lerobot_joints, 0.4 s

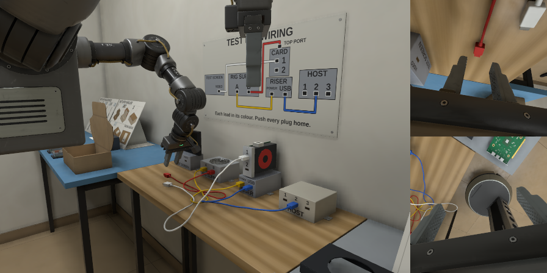R joints 148 45 -122 133 -73 36 -149, 380 -310 379, 0 0 -100, -64 -77 0, 110. L joints 97 11 -136 95 -75 3 -91, 490 296 71, -7 50 -87, -99 -14 0, 36. Torso joints 752. Camera 72 -671 375, 50 84 -19, 86 -51 -2
{"right_j1.pos": 147.5, "right_j2.pos": 45.4, "right_j3.pos": -122.4, "right_j4.pos": 132.5, "right_j5.pos": -73.0, "right_j6.pos": 35.6, "right_j7.pos": -148.9, "right_grip.pos": 100, "left_j1.pos": 97.1, "left_j2.pos": 11.0, "left_j3.pos": -136.2, "left_j4.pos": 95.1, "left_j5.pos": -74.9, "left_j6.pos": 3.3, "left_j7.pos": -91.1, "left_grip.pos": 32, "t1.pos": 751.5}

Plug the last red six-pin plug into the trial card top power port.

{"right_j1.pos": 147.6, "right_j2.pos": 45.4, "right_j3.pos": -122.4, "right_j4.pos": 132.6, "right_j5.pos": -73.0, "right_j6.pos": 35.6, "right_j7.pos": -148.9, "right_grip.pos": 100, "left_j1.pos": 92.5, "left_j2.pos": 12.3, "left_j3.pos": -138.4, "left_j4.pos": 91.5, "left_j5.pos": -72.1, "left_j6.pos": 0.0, "left_j7.pos": -93.1, "left_grip.pos": 28, "t1.pos": 751.6}
